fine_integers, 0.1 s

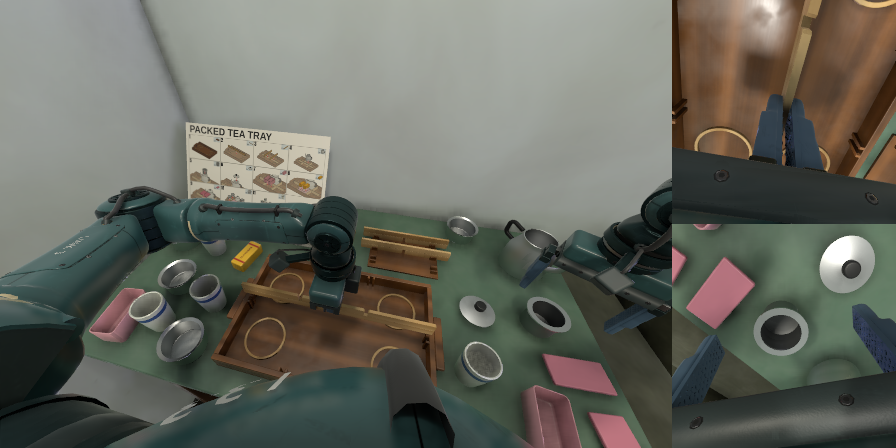R 403 -309 152, 0 0 -100, 48 88 0, 110. L 336 80 95, 0 1 -100, 100 1 0, 5. Base. Camera 110 19 527, 71 17 -69, 24 -97 0
40278,-30869,15228,7776,30397,60,11000,33555,8034,9508,-22077,-22229,-53,499,0,0,0

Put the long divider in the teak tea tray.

40272,-30868,15236,7776,30396,61,11000,33548,8097,7636,-22013,-22184,-236,25,-23,-11,0
